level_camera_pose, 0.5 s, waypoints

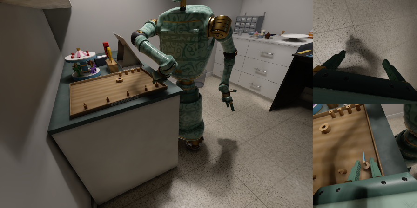R -23 386 845, -34 70 63, 88 -1 48, 28. L 622 791 1060, 34 89 -32, -10 -30 -95, 110. Base. Camera 1233, -4 55 83, 100 6 0
R494597461466570563588499548028 L655698515534589468490470405110 B500500500

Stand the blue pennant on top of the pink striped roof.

R494597461466570563588499548018
